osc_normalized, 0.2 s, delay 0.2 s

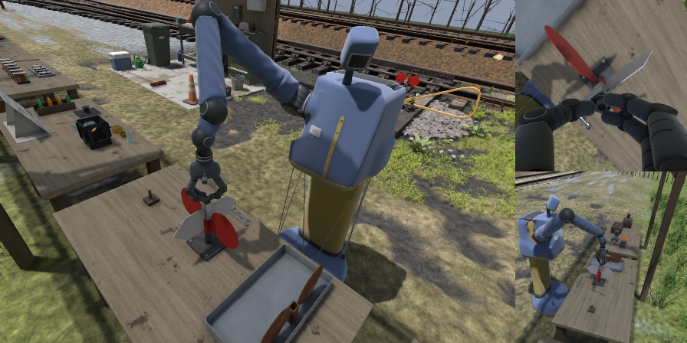R 722 -156 259, 0 0 -100, 74 -67 0, 9, tips 0 -20 159, 15 12 161, -15 11 161. Base. Camera 1203 503 945, -63 -54 -56, -68 73 6

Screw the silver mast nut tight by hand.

[0.007, -0.001, -0.006, 0.000, 0.001, -0.490, 1.00, 0.000, 0.012, -0.004, 0.000, -0.010, -0.005, 0.000, -0.007, -0.005, 0.000, 0.000, 0.000]
